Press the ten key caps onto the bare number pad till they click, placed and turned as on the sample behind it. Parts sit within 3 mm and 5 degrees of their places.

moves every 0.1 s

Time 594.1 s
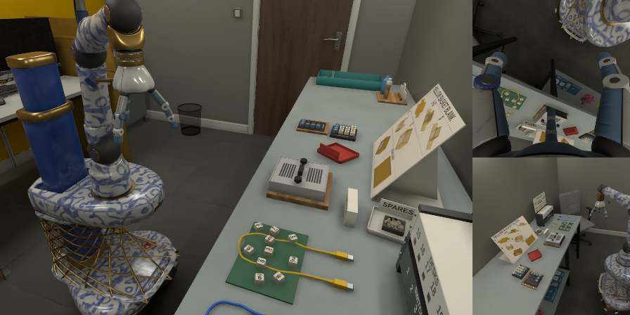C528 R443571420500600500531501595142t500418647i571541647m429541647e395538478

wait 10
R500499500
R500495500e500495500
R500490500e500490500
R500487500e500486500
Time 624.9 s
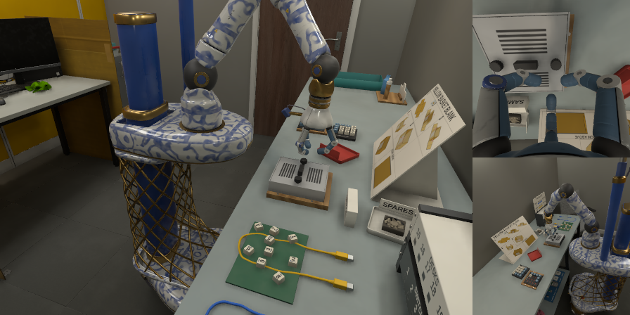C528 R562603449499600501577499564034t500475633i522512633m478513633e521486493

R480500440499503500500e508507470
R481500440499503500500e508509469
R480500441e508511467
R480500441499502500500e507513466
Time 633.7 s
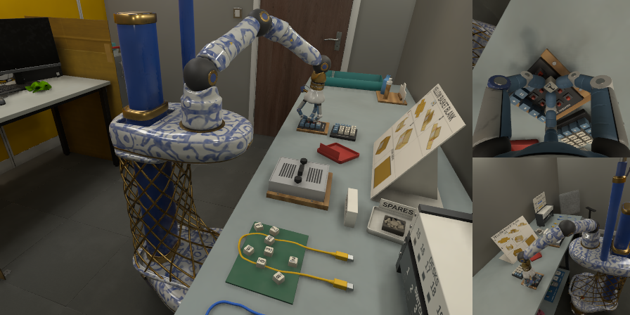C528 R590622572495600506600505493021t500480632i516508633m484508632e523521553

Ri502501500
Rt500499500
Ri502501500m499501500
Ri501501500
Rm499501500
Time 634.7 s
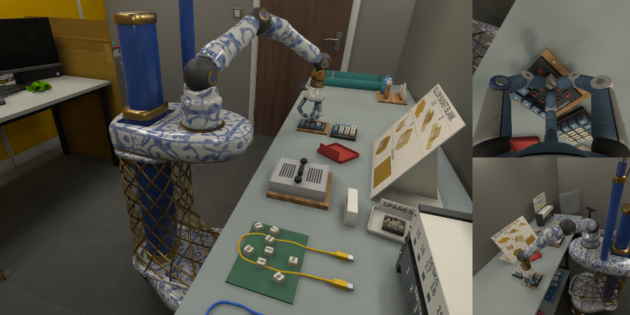C528 R590619572495600506600505493018t500483632i514508633m485508633e523520553

R500497500t500504500i495497500m504498500
Ri496497500m504498500
Rt500504500i496497500m504498500
Rt500504500i495497500m504498500
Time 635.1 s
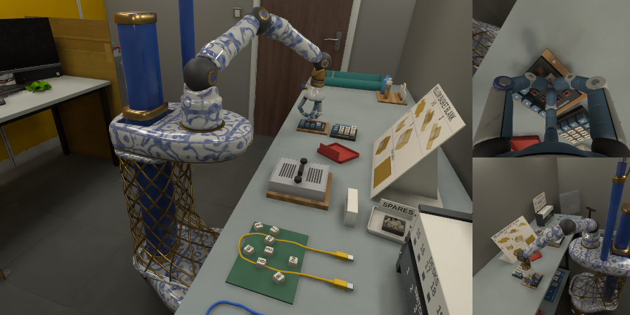C528 R590619572495600506600505493009t500486632i510506633m489506633e522519552

R500501500t500504500i495498500m504498500
R500502500t500504500i495498500m504498500
R500503500t500504501i496498500m504497500
Rt500504501m504497500
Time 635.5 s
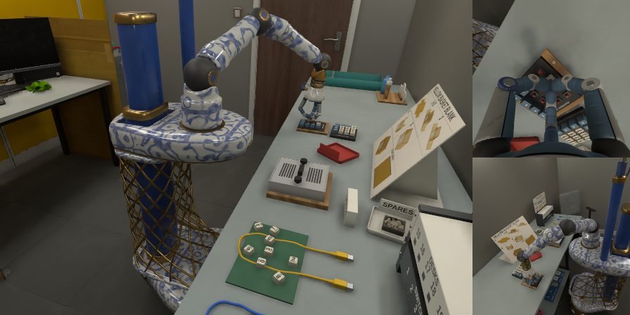C528 R590620572495600506600505493000t500491633i506504634m492504633e523520553

R499501500t500505500m504498499
R499501500500497500500t500502499i496498498m503499498
R500501500500494500500t500503497i494497496m505497496
R500502500
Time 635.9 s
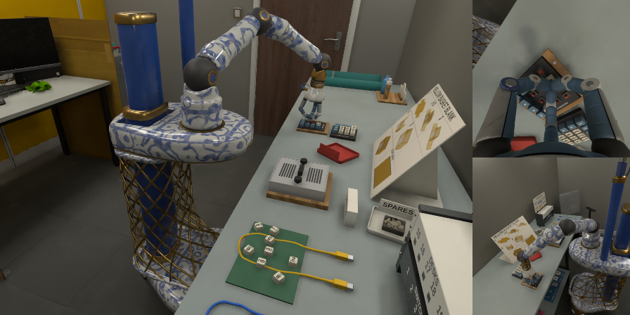C528 R590620572495600505600505498000t500492633i506504634m493504633e523520552

Rm505497497
R499505500i495497497
R499509500
R499510499t500506496i491494493m509495494
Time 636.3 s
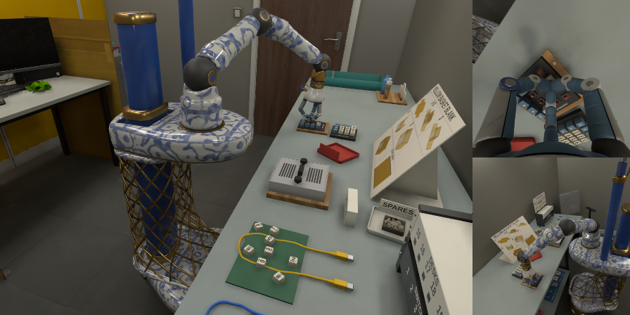C528 R590621572495600506600505499000t500492632i505503632m493503632e523520552

R499511499t500514490i482489483m518490484
Rt500520484i474485473m525486474
Rt500520484i474485472m526486474
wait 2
R499504500t500516487i477487477m522488478
R499497500t500503495i491495490m509496491
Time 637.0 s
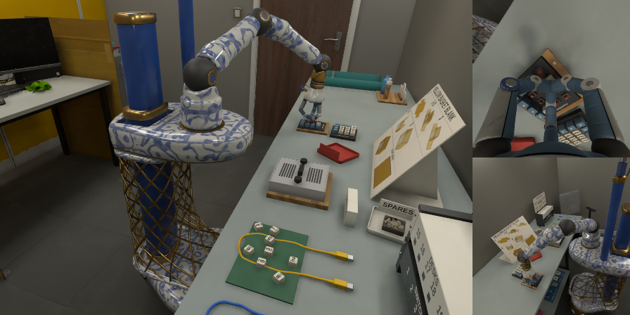C528 R590621572495600505600505499000t500494631i505503632m494503631e523520552

R499484499t500487501i509506499m491506499e494493500
R500469497t500481501i517510501m484510501
R501464488i516510502
R502466477
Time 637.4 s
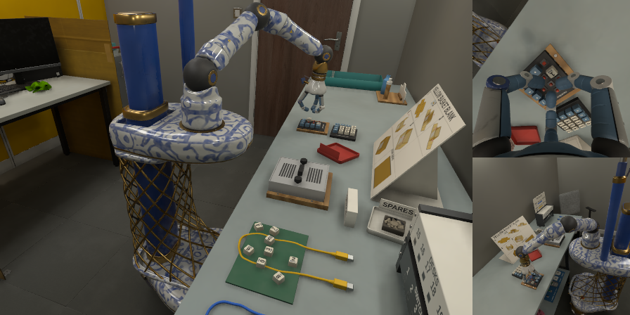C528 R590610570495600505600505499025t500478632i517510632m483510631e521514550

R502475462499500500500
R503485449
R503494441499500500500e504484481
R502498436e505487480
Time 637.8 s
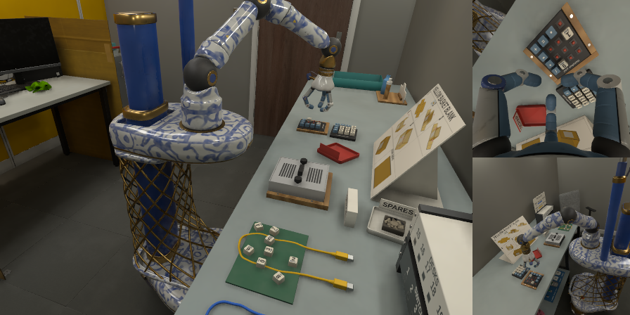C528 R591603548496600505600505499034t500474632i522513633m478512632e521505542

R500499435e507488478
R498500434499500500500e508489477
R497500435499501499500e508490476
R496500435e508491475
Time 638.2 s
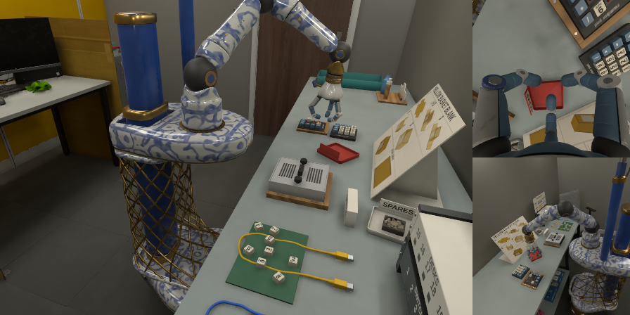C528 R591603519496600505600504498035t500474632i522513633m478512632e524500531

R494500436e509493475
R492500437498500500500e509495475
R491500437e509496475
R489500437e509497473
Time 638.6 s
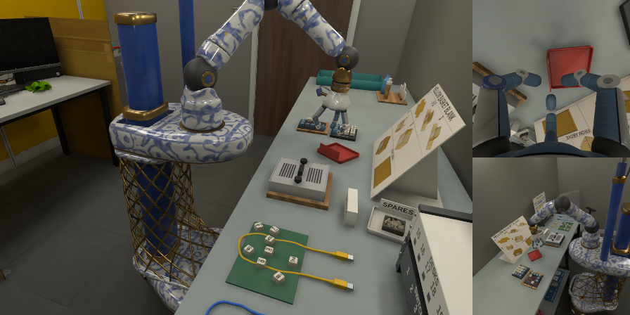C528 R588603491497600504600503498035t500474632i522513633m478512632e529497520

R488500437499501500500e509498472
R487500438499501499500e508499472
R485500439e508500471
R483500439e508501470
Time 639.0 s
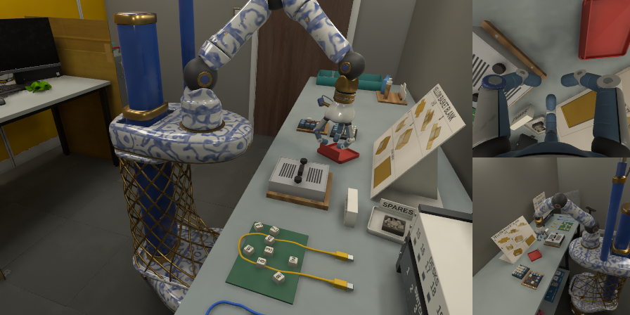C528 R583603463498600503600502497035t500474632i522513633m478512632e533497506

R482500439e507502469
R480500440499501500500e506504468
R479500441e504505467
R478500441499500499500e503505466
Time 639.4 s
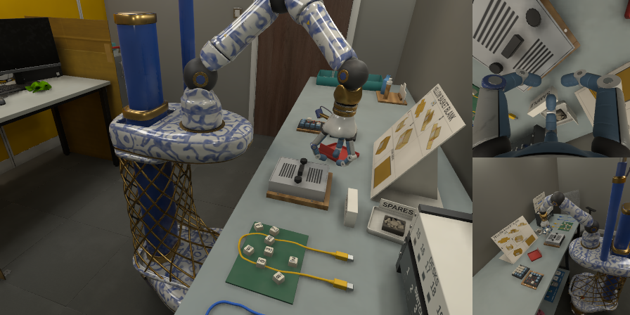C528 R574603436498600503600502496035t500474632i522513633m478512632e536498491

R476500441e502506465
R474500441499501500500e501508464
R473500441498501500500e499509463
R471500442e496511462
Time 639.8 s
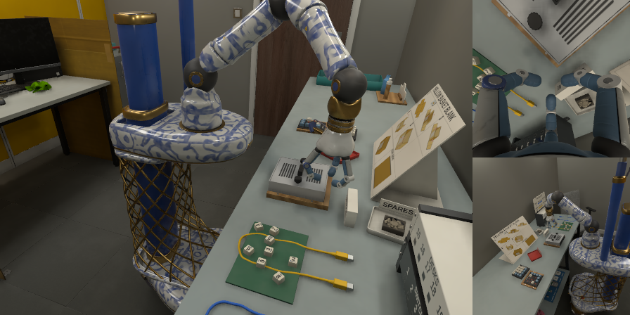C528 R563603409499600502600502496035t500474632i522513633m478512632e537502474

R469500443499500499500e494513461
R468502443e493515459
R467508444e491518457
R467516446499501499500e489523457
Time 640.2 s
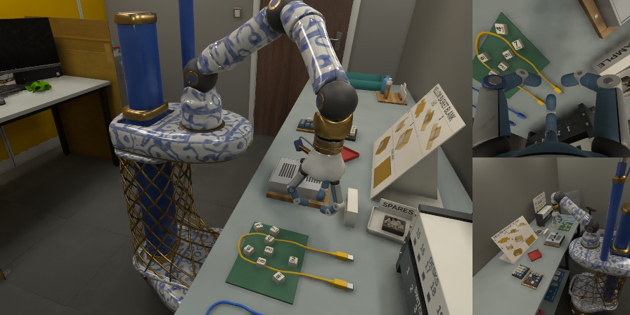C528 R549605384499600502600501496035t500474632i522513633m478512632e534509455

R470525452
R474531462
R482532474
R490528485
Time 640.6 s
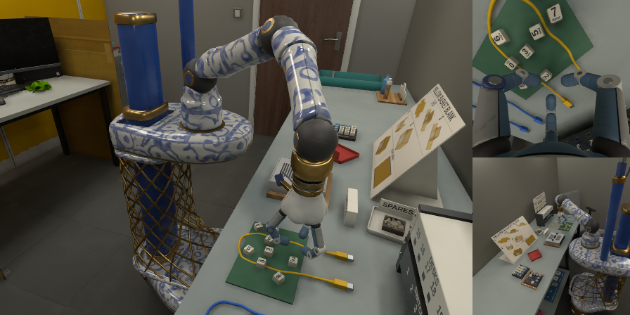C528 R538617366500600502600500495035t500474632i522513633m478512632e529522439

R496520494
R499512499
R500505501
R500501500499500500500
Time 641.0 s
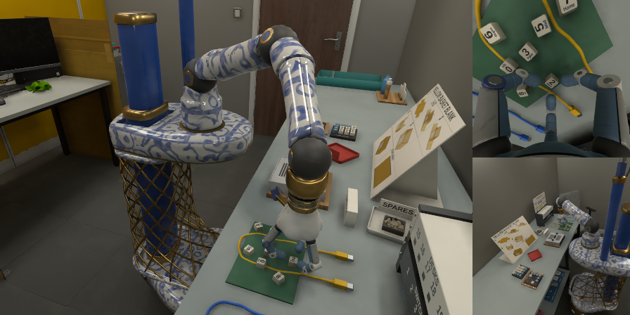C528 R537623364500600501600500495035t500474632i522513633m478512632e529525436

hold
hold
hold
R501504500t500506500i496498500m504498500
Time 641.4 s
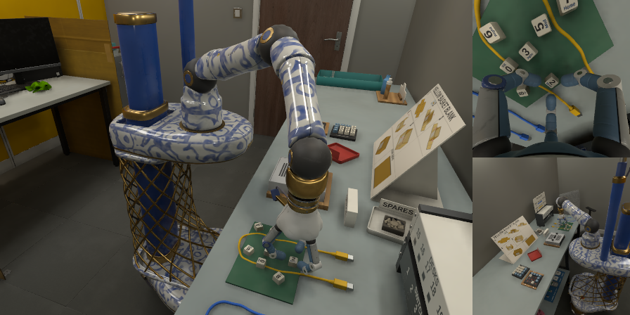C528 R537623364500600501600500495034t500475632i522513633m478512632e529525436

R501507500
R501507500i496498500m504498500
R500505500t500503500i496497500m504498500
Rt500502500i496497500m504498500
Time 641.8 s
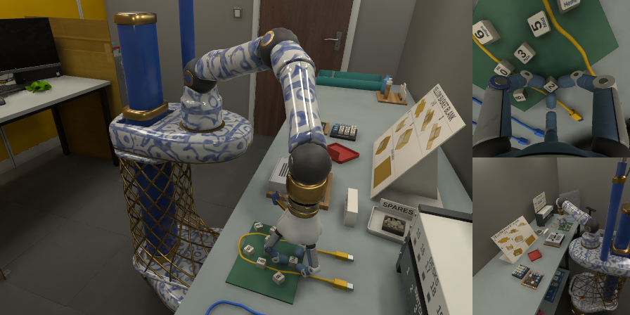C528 R537626364500600501600500495023t500481632i517510633m483510632e529527436

Rt500503500i496497500m504498500
Rt500503500i496498500m504498500
Rt500504500i498499500m502499500
Rt500500499i498499498m502499498
Rt500501498i496498497m503498497
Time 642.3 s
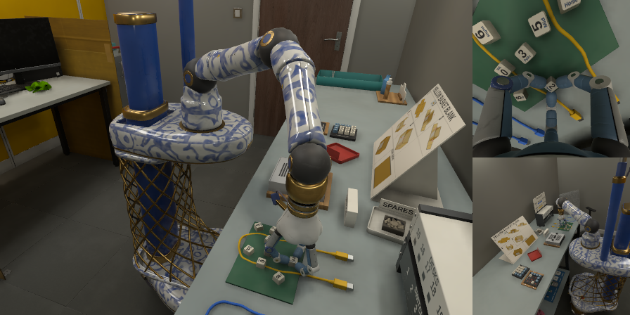C528 R537626364500600501600500495018t500483633i515508633m485509633e529527436

hold
hold
R500495500
R500488501
